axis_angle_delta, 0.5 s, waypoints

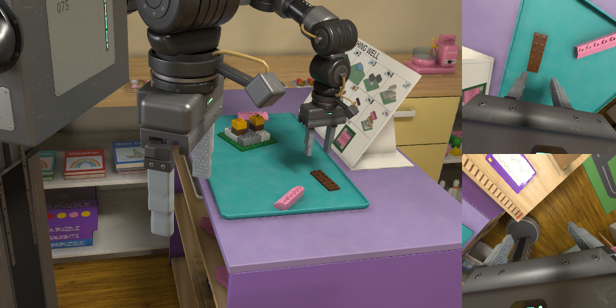R 451 -368 1150, 0 0 -100, 0 -100 0, 110. L 536 398 865, -1 0 -100, -78 -63 1, 46. Base. Camera 610 -820 1437, -21 87 -45, 96 26 5

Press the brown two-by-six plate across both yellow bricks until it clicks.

right position: 0.0 0.0 0.0
left position: 2.9 -1.6 -3.2; rotation: 0.28 -0.38 -0.88 1.4
base: 0.0 0.0 0.0
